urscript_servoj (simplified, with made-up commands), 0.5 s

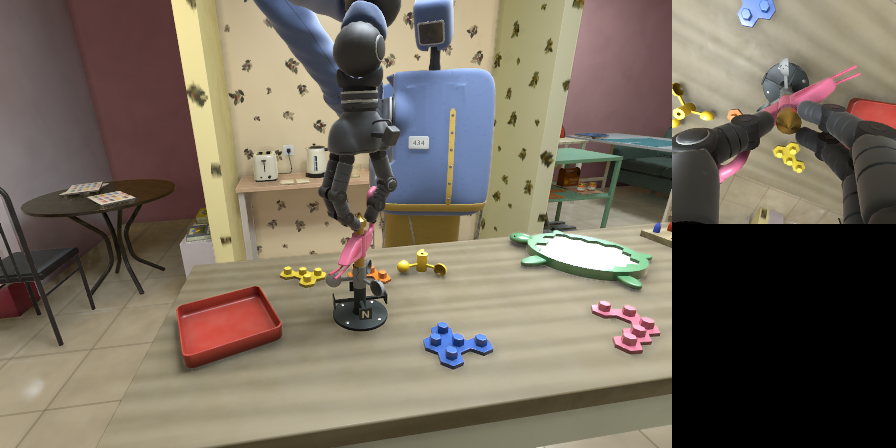R joints 139 26 -138 104 -59 36 -150, 769 -199 205, 1 0 -100, 64 -77 0, 22, tips 0 -22 175, 15 23 177, -15 24 177. Torso joints 787. Camera 1355 -154 403, -93 -14 -34, -14 99 -4
servoj([2.4260, 0.4565, -2.4059, 1.8102, -1.0214, 0.6280, -2.6239])
rq_move(218)
set_thumb([0.000, -0.022, 0.175])
set_index([0.015, 0.023, 0.177])
set_middle([-0.015, 0.024, 0.177])
set_torso([0.787])

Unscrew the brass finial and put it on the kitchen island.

servoj([2.3431, 0.5125, -2.2642, 1.7886, -1.1746, 0.5728, -1.6561])
set_middle([-0.015, 0.023, 0.177])
